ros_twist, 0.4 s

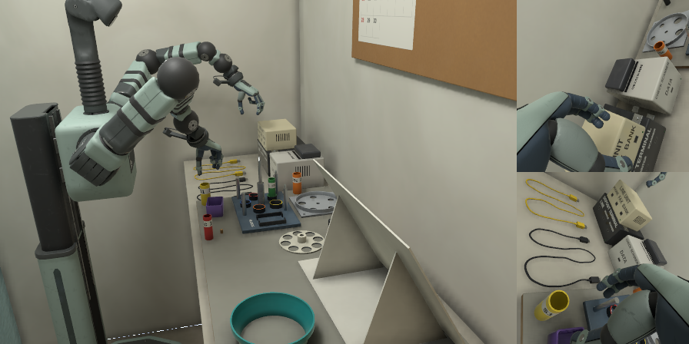R 348 26 148, -7 6 -100, 76 65 -2, 56, tips 13 5 105, 20 73 106, 5 74 105, -8 34 56. L 536 326 247, 1 1 -100, -90 43 -1, 48, tips 12 -9 104, 20 -70 105, 5 -70 105, -8 -34 55. Base. Camera 280 -1307 620, 16 92 -35, 98 -18 -5

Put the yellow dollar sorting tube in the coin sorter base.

right_twist: {linear: {x: -0.031, y: 0.068, z: -0.081}, angular: {x: -0.10, y: -0.18, z: 0.45}}
right_gripper: {position: 0.056}
right_thumb: {thumb_x: 0.000, thumb_y: 0.000, thumb_z: 0.000}
right_index: {index_x: 0.000, index_y: 0.000, index_z: 0.000}
right_middle: {middle_x: 0.000, middle_y: 0.000, middle_z: 0.000}
right_ring: {ring_x: 0.000, ring_y: 0.000, ring_z: 0.000}
left_twist: {linear: {x: 0.000, y: 0.000, z: 0.000}, angular: {x: 0.00, y: 0.00, z: 0.00}}
left_gripper: {position: 0.048}
left_thumb: {thumb_x: 0.000, thumb_y: 0.000, thumb_z: 0.000}
left_index: {index_x: 0.000, index_y: 0.000, index_z: 0.000}
left_middle: {middle_x: 0.000, middle_y: 0.000, middle_z: 0.000}
left_ring: {ring_x: 0.000, ring_y: 0.000, ring_z: 0.000}
cmd_vel: {linear: {x: 0.000, y: 0.000}, angular: {z: 0.000}}
